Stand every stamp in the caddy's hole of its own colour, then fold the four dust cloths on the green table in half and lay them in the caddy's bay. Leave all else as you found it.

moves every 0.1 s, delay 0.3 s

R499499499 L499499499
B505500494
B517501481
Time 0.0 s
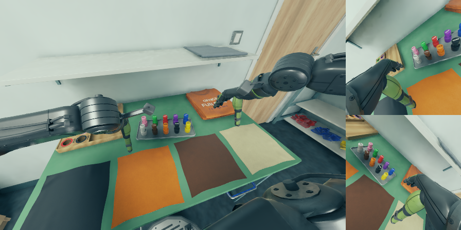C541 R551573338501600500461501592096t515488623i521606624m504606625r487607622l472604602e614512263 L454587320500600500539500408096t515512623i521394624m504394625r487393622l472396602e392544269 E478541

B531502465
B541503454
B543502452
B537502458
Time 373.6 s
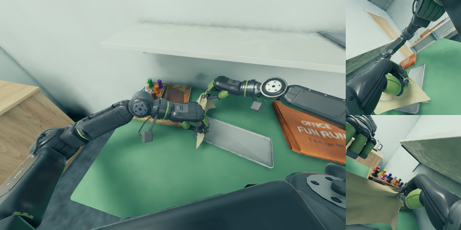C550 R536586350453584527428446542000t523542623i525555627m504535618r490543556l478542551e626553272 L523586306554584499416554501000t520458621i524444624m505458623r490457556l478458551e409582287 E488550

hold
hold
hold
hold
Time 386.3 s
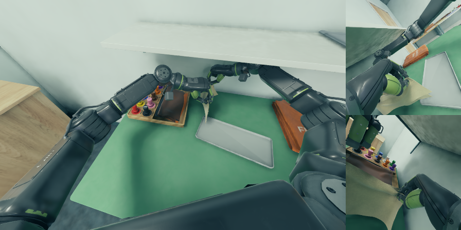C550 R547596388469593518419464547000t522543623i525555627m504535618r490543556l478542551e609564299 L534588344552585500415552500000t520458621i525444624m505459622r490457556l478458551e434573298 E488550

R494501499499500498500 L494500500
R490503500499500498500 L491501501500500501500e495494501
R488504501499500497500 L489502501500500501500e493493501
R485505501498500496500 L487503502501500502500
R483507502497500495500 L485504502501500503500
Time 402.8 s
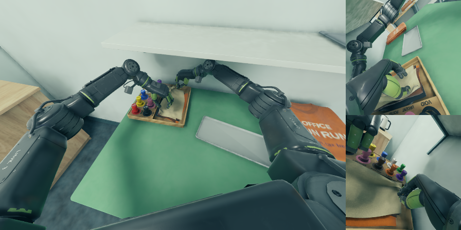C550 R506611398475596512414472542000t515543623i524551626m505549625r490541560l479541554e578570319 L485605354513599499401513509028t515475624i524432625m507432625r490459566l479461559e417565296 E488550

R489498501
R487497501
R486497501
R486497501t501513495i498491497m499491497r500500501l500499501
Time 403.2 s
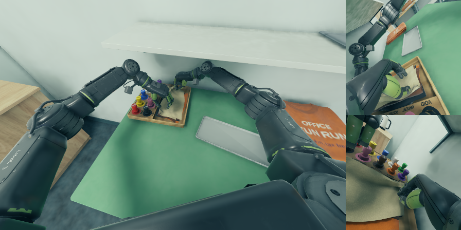C550 R503613398475596512414472542000t515543623i524551626m505549625r490541560l479541554e575571319 L485605354513599499401513509028t515475624i524432625m507432625r490459566l479461559e417565296 E488550

R488497501t503526487i495485493m499485492r500500499l500499500
R488497500t504532482i494482491m500483490r500501498l500501498
R488497500i493485492r500501497l501501498
R487496500t503524485i493488493r500501497l500501498
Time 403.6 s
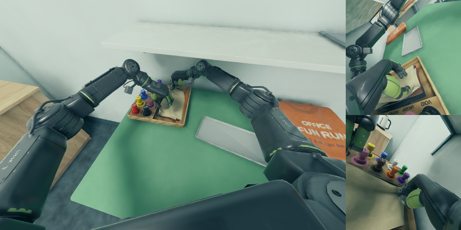C550 R497612399475596512414473542000t515548621i526548625m504544624r490541560l478540555e570570321 L485605354513599499401513509028t515475624i524432625m507432625r490459566l479461559e417565296 E488550

R486496500i494486493m498492495l500501498
R488496501t504524486m499492495
R489495500r500501499
R492492499
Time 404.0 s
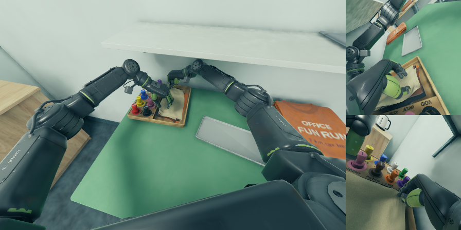C550 R492611400475596512414473542000t516552620i525547624m505538620r490543557l478541552e566570322 L485605354513599499401513509028t515475624i524432625m507432625r490459566l479461559e417565296 E488550

R495489498
R498487498
R500487498
R502488497e504491501
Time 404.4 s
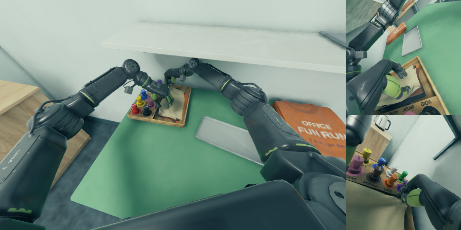C550 R489609400475596512414473542000t516553620i525547624m505539620r490543556l478542551e564568323 L485605354513599499401513509028t515475624i524432625m507432625r490459566l479461559e417565296 E488550

R503489496e505492501
R503490497t501502500i497497499m501506502r499500498l500500499
R503493497t499498501i498499500m500508503r499501498l500501498
Rt499496501i499499500m500509503r500501498
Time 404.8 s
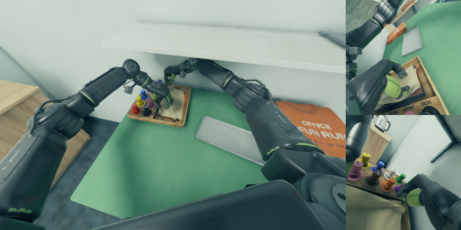C550 R489604400475596512414473542000t516553620i525547624m505539620r490543556l478542551e565566323 L485605354513599499401514509028t515475624i524432625m507432625r490459566l479461559e417565296 E488550

Rt498493501i500498499m500508504
Rt498491502i500499500m500509506r500499502l501499503
Rt498492502m499509506r500498505l501498504
R500498499t497493501l501498504 L499499498t500501500i500499500m500499500
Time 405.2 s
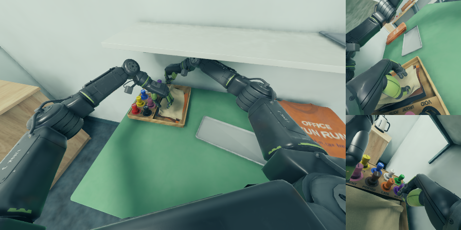C550 R490602399475596512414473542000t515552620i525550626m505541619r490544554l478543549e567564323 L485605354513599499401513509028t515475624i524432625m507432625r490459566l479461559e417565296 E488550

R503498498501500502500i501501500r500499503 L498498496500500499500
R506498497502500503500l500499502 L498497494t500503500i500497500m500497500
R509499497m498510506 L498497491500499498500i500497500
R511499497t496494501 L496497488500497498500t500505500i500495500m500495500
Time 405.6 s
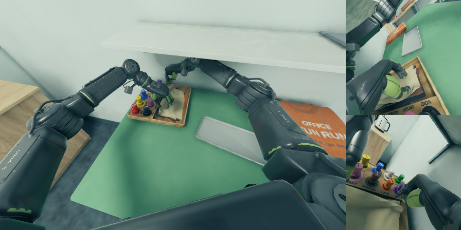C550 R491602399474596512414471542000t515550619i525549625m505540619r490542559l479540554e568565323 L485605353514599499401514509030t515476624i524431625m507431625r490459566l479461559e417565296 E488550

R511500497t496493501i501503501 L494496485500497498500i500496500m500496500e481502491
R511500497i502503501m498511507 L494495483500497497500t500505500i500495500m500495500e480500491
R510500497 L494494481500497497500t500506500i500494500m500494500
R510501497m497511507 L493494479500496497500
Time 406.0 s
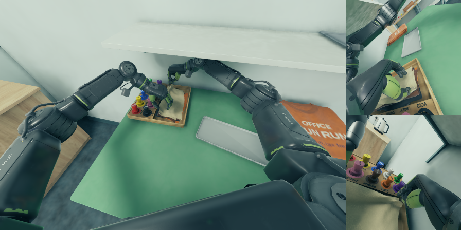C550 R495602399473595514415470542000t515550619i526548625m505539619r490542560l478540555e572566322 L484604349516599499402516506039t515480624i524426625m507426625r490459566l479461559e410566293 E488550

R509502497t495493502 L492494479500496496500t500507500i500493500m500493500
R510504498 L491493480500496496500t500505500i500496500m500496500
R509507499 L490493481499496497500t500507500i500494500m500494500
R506510499 L489494481499495498500
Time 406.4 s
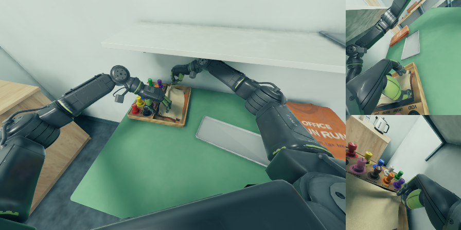C550 R500603398473595513415470542000t516550618i527550626m505540619r490542560l478540555e576567320 L481601341521598501402521500053t515487624i524419625m507419625r490459566l479461559e400567287 E488550

R503511499 L488494482500495498500t500505500i500495500m500495500
R500511499t496495501 L487494483500495499500t500505500i500495500m500495500
R497510499 L486494484500495499500
R495509500i499500500 L485493485500494499500t500504500i500496500m499496500
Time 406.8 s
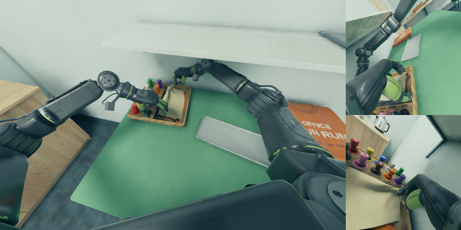C550 R503608398473595513415470542000t514547619i527551626m502548625r490542560l478540555e577569319 L477599333525597502403525493066t515494625i524413626m507413625r490459566l479461559e391568279 E488550

R494505501i498499500 L484493484500494499500
R492501501t498499501m501499500 L484494484500495499500t500504500i500496500m500496500
R489498501i499499500 L485494485500495500500e484493481
R487497501i499499500 L485493485500494500500t500504500i500496500m500496500
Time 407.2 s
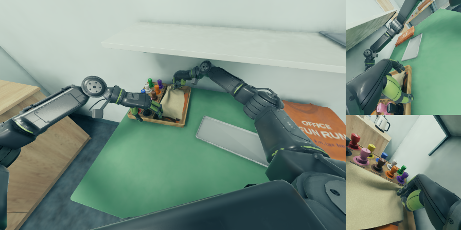C550 R501612399473595513414470542000t512544619i527550626m502550626r490542560l478540555e575571320 L472597327525597505404526486075t515498625i524408626m506408625r490459566l479461559e385567273 E488550

R487497501t499500501m501495499 L485493484500494499500
R487498501t501513496i497493497m501489495r500500501 L485494484500495499500t500504500i500497500m500496500
R488497502t504525489i495487494m500484491r500500499l501501499 L485494485499495499500
R488497501t505531483i495485492m501482488r500500498l501501498 L485493486499494499500t500503500i500497500m500497500
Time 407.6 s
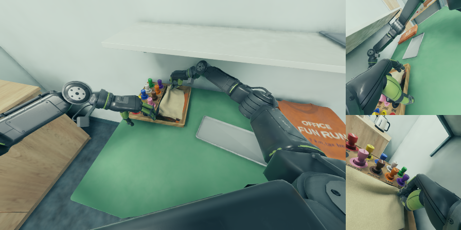C550 R496611400473595513414470542000t512544620i525549625m503549626r490542560l478540555e570571321 L464594320526596507407527477085t515503624i524403626m506403625r490459566l479461559e376564262 E488550

R489497501t505529484r500501497 L484493487500494500500
R489497501t504529483m496481487l500501498 L483494487500494500500t501502500i500498500m500498500
R488497501r500501498 L483495488500494500500
R487498501i497486493m496480487l500501499 L482495490500493500500t500501500i499498500m500498500
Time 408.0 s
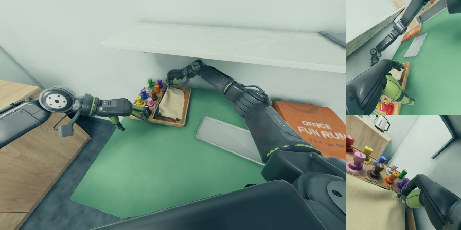C550 R491611401473595513414470542000t514547621i522545624m507549626r490542558l479541553e565570322 L457591314526596509409527468093t514507624i524399626m506400626r490459566l479461559e371562252 E488550

R488498501t505529483 L481495491500493500500t500501500
R490498501l500500499e489495502 L481495491500493500500t500502500i500499500m500498500
R494495500t506530484i496486492m497480487r500500499 L481495491500493500500m500498500
R498491499t504524487i498490494m497487490r499501498l500500499 L482495492500493500500t500502499i500498499m500498499
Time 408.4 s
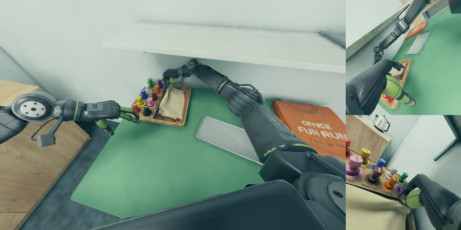C550 R485610401473595513414470542000t514547621i522546624m507549626r490543557l478542552e560570324 L449589310525596512413528459096t515509624i523397625m506398626r490459566l479461559e367560240 E488550

R500488498t502515493i499495498m498492494r499501498l500501498 L483495492500494500500t500501500m500498500
R502487497t500501499i503500501m498498498r500501498 L484496493500494500500t500501500i500498499
R504488497t502500499r500501498l500501498 L486496494500495500500
R505489497t501495500i503503501m501498499r500501500l501500500 L488496495500496500500m500499500
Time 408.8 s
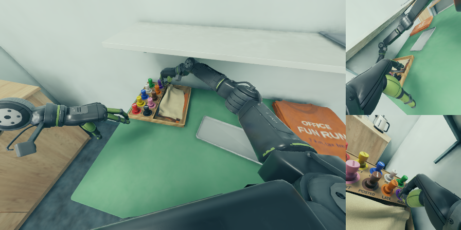C550 R483607402473595514414470542000t511549621i519547624m507553627r490544555l478542550e559567324 L441588307524596515418528451096t515511623i524396625m506395625r490459566l479461559e366557229 E488550

R507490497m500498499r500499502l501499503 L490497495500496500500t500501500i500499500
R509491496r500498504l501498504 L492497496500497500500
R509493496r500498504l501498504 L495498497500498500500
R507495497r500499503 L496498498499498501500
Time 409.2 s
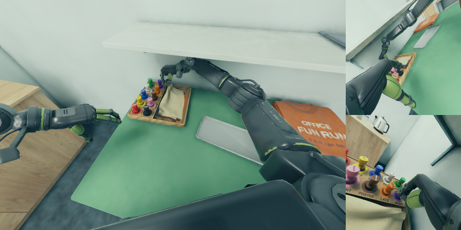C550 R484604401473595514414470542000t513547620i525548625m505552627r490544554l478543549e561566324 L435587305523596516421528446096t515511623i524395624m506394625r490459566l479461559e365555223 E488550

R504497498500500501500i499500500l500500502
Rr500500501l500500501 L500499499
Rr500500501
Ri500499500
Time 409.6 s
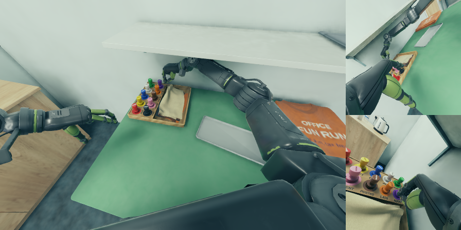C550 R487601400473595514415469542000t514546620i525550626m504552626r490542559l478540554e566565324 L433586304522596516423527443096t515512623i524394624m506394625r490459566l479461559e365554220 E488550

hold
hold
R501498500 L502498499
R502498500i499499499 L503498500
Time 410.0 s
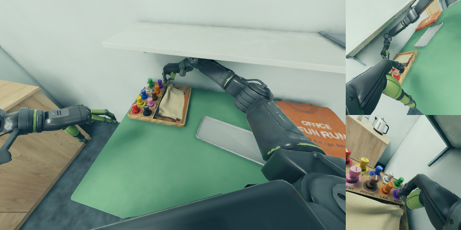C550 R487601400472595514415469542000t514546620i525550626m504552626r490542560l478540554e566565324 L433586304522596516423527443096t515512623i524394624m506394625r490459566l479461559e365553220 E488550

L503499500
Rt499499501i499499500
hold
hold
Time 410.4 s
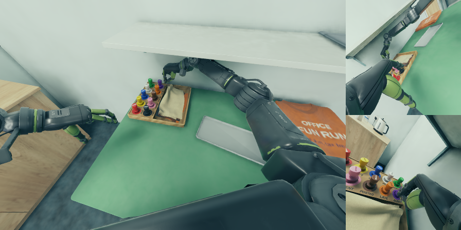C550 R488601400472595514415469542000t514545620i525549625m504551626r490542560l478540554e566565324 L433586304522596516423527443096t515512623i524394624m506394625r490459566l479461559e365554220 E488550

R504499499500500499500
R507499499499500498500i499498499
R509499499499500498500
R511500499499500498500
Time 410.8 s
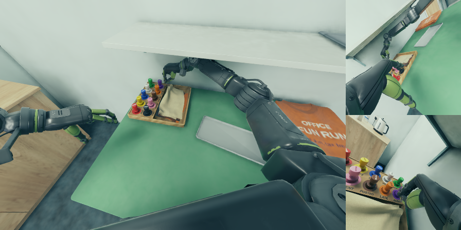C550 R488601400472595514415469542000t513546621i524550626m504552626r490542560l478540554e566565324 L433586304522596516423527443096t515512623i524394624m506394625r490459566l479461559e365554220 E488550

R513500499499500498500
R514500499499500498500
R513500499499500498500
R512501499499500498500
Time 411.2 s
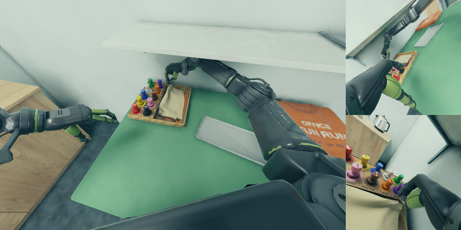C550 R493601400476596512414473543000t513546621i524550625m504552626r490542560l478540554e568564324 L433586304522596516423527443096t515512623i524394624m506394625r490459566l479461559e365554220 E488550

R512504499499500498500
R512506499499500498500
R510508500499500498500
R506510500499500498500
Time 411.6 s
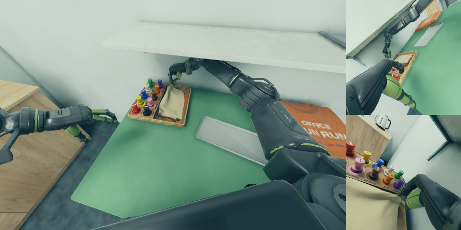C550 R498603400479597511413477543000t513546621i524550625m504552626r490542560l478540554e570564323 L433586304522596516423527443096t515512623i524394624m506394625r490459566l479461559e365554220 E488550

R500511500
R496510501
R492508502
R489505502
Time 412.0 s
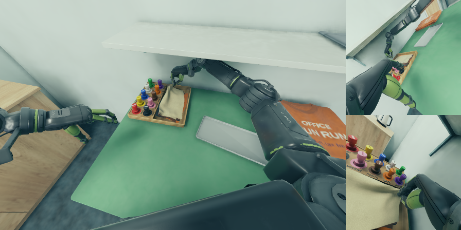C550 R500607400482598509412479543000t513546621i524550625m504552626r490542560l478540554e570566323 L433586304522596516423527443096t515512623i524394624m506394625r490459566l479461559e365554220 E488550

R488504502e487498503
R488503502
R491504501t501504499i498495499m500492498l501500501
R494505501t503518492i496488495m499485493
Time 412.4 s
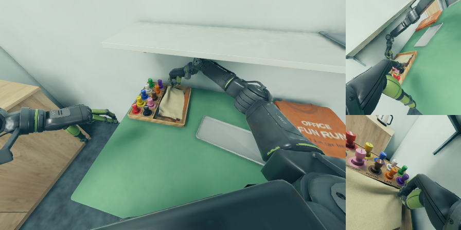C550 R496610401481598509412479543000t513546621i524550625m504552626r490542560l478540554e566567323 L433586304522596516423527443096t515512623i524394624m506394625r490459566l479461559e365554220 E488550

R497506501t505529484i495483492m499480488r500500499l500500499
R498505500t505530483i495483491m496480487r500501497l500500498
Rt504530483
Rt505530483r500501497l500501498
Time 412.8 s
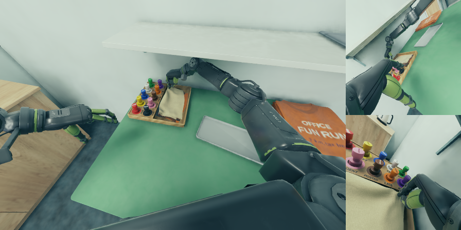C550 R492613402482598509412479543000t515546621i523548625m509550627r490542560l479540555e561567324 L433586304522596516423527443096t515512623i524394624m506394625r490459566l479461559e365554220 E488550

Rt506530483m496479486
R501499499l500501499
Rl500501499
hold
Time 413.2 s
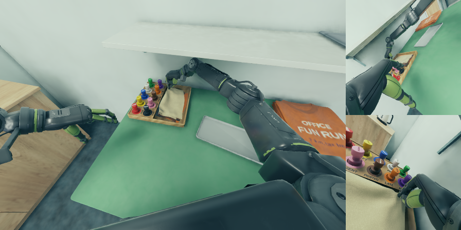C550 R492614402482598509412479543000t514548622i523547624m507550627r490543556l478541552e560567324 L433586304522596516423527443096t515512623i524394624m506394625r490459566l479461559e365554220 E488550

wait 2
R501500499
R501501499
R501501499
R501501499
R501501499
R500501499
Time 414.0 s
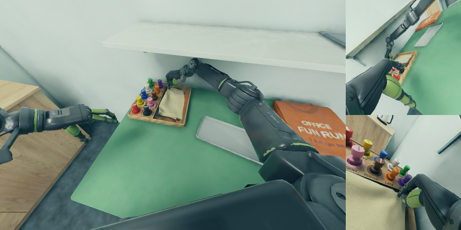C550 R492614402482598509412479543000t514548622i523547624m507550627r490543556l478542551e560568324 L433586304522596516423527443096t515512623i524394624m506394625r490459566l479461559e365554220 E488550

R500501499
R501501499
R501501499
R501501499
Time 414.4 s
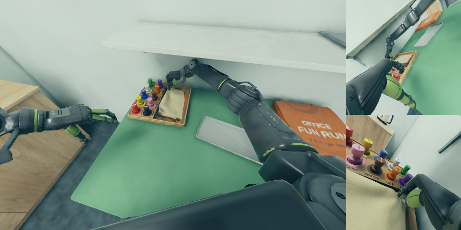C550 R492615402482598509412479543000t514548622i523547624m507550627r490543556l478542551e560568324 L433586304522596516423527443096t515512623i524394624m506394625r490459566l479461559e365554220 E488550

R501501499
hold
R501500499
hold
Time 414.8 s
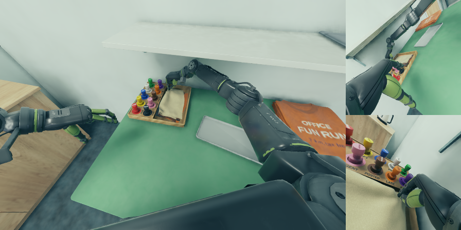C550 R492616402482598509412479543000t514548622i523547624m507550627r490543556l478542551e560569324 L433586304522596516423527443096t515512623i524394624m506394625r490459566l479461559e365554220 E488550

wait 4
R501496499501500501500
R500493499501500502500
R501490499501500502500
R502487499501500502500
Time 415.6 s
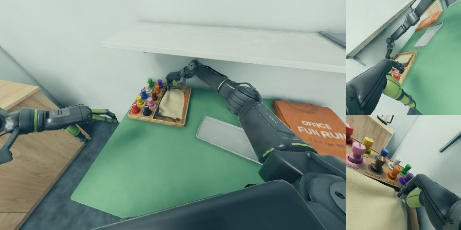C550 R492616402482598509412479543000t514548622i523547624m507550627r490543556l478542551e560569324 L433586304522596516423527443096t515512623i524394624m506394625r490459566l479461559e365554220 E488550

R502483499501500503500
R502482498501500503500
R503482497501500502500
R505482497501500502500
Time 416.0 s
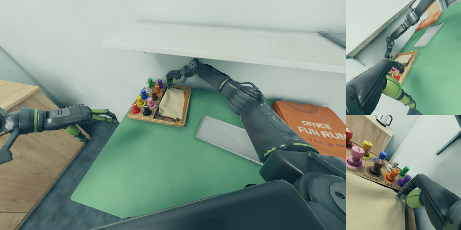C550 R492613402479597511413476543000t514548622i523547624m507550627r490543556l478542551e562568324 L433586304522596516423527443096t515512623i524394624m506394625r490459566l479461559e365554220 E488550

R506484497501500502500
R506486496501500502500t504519491i497491495m498488491r499501499l500500499
R505489496501500502500t504513494i499494497m498492493r499501498l500501498
R504492497501500502500t503507497i500496499m498494496
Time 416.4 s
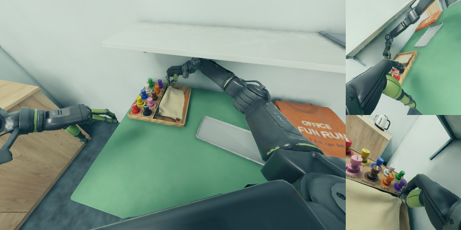C550 R493605402475596512414472542000t514548622i523547624m507550627r490543556l478542551e567566323 L433586304522596516423527443096t515512623i524394624m506394625r490459566l479461559e365554220 E488550

R503496498t502501498i501497499m498496497r500501498l500501498
Rt502495500i500500501m500499499r500500499l501500500
Rr500499502l501498502
Rm500499500r500498504l501498504
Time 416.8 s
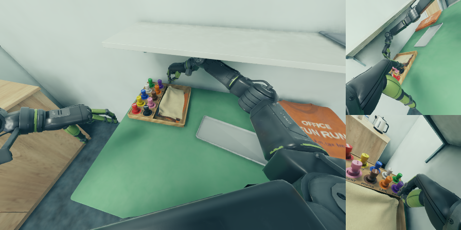C550 R495601401473595514415469542000t515549621i525550626m505552626r489544554l477543549e570566323 L433586304522596516423527443096t515512623i524394624m506394625r490459566l479461559e365554220 E488550

Rt501498501r500499502l501499502
R503498497500500501500t501496502i501502501m500501500r500499502l500499501
R506498493t501492502i502506501m500505500r500498506l501498506
R510497490501501501500t501490502i501508501m500507500r500499505l501499504
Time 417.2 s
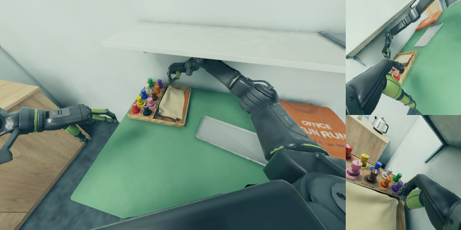C550 R495601401473595514415469542000t515546621i525550625m505551626r490542557l478541552e570566323 L433586304522596516423527443096t515512623i524394624m506394625r490459566l479461559e365554220 E488550

R512497487501502501500t500490501i500507499m501508500l500499503
R515496484501502502500i500509501m501506500r500500502l500500502e527497491
R517495481501502503500t500495501i500509500m501505500r500500502e530498488
R520494477501502503500t500495501i499507499m500505500r500500502
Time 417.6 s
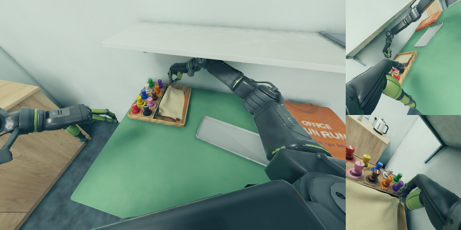C550 R498600398472595515416468543004t516537623i526554627m505557626r490541562l479540556e577567320 L433586304522596516423527443096t515512623i524394624m506394625r490459566l479461559e365554220 E488550

R522495473501502502500t500495501i499505499m500505500r500500502l501500502
R524495472501502502500t500493500i499506499m500507499
R524495471500502502500t500495500i499504499m500504499
R523496470t500493500i499507499m500507499r500500501
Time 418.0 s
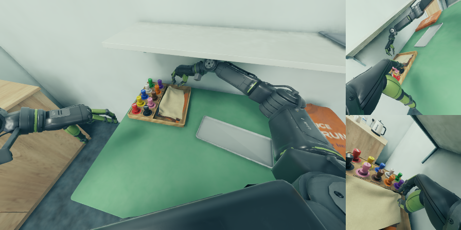C550 R505598390469593518418464545019t515530624i525564626m506564626r490541564l478539558e592566314 L433586304522596516423527443096t515512623i524394624m506394625r490459566l479461559e365554220 E488550

R522496469m500505500
R522496469500501500500t500492500i500508500m500508500
R522496469
R522497469t500492500i500508500m500508500
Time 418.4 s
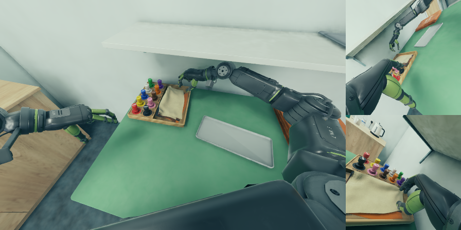C550 R514597379468593519420462547032t515523624i524570625m506570625r490541566l479539559e603565306 L433586304522596516423527443096t515512623i524394624m506394625r490459566l479461559e365554220 E488550

R521497469i500505500m500505500
R521496469t500492500i500508500m500508500
R522497469499501500500t500495500i500504500m500504500
R522497469t500491500i500508500m500508500
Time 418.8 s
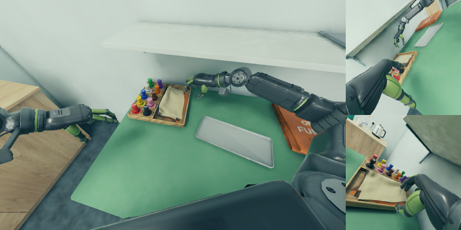C550 R525595365468593520421462548051t515514624i524580625m506580625r490541566l479539559e617561291 L433586304522596516423527443096t515512623i524394624m506394625r490459566l479461559e365554221 E488550

R521497469t500495500i500504500m500504500
R521496470499501500500t500492500i500508500m500508500
R521495470t500496500i500504500m500504500
R520495470499501499500t500494500i500506500m500507500
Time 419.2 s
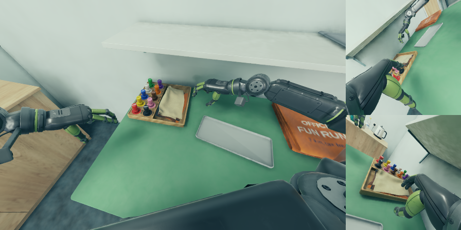C550 R535594352468593520421462549068t515505624i524589625m506588625r490541566l479539559e625555277 L433586304522596516423527443096t515512623i524394624m506394625r490459566l479461559e365554221 E488550

R519494469499501498500t500495500i500504500e508482462
R519493469499502498500t500495500i500505500m500505500e505485460
R520493470499502499500t500495500i500504500m500505500
R519494471498501499500t500496500i500504500
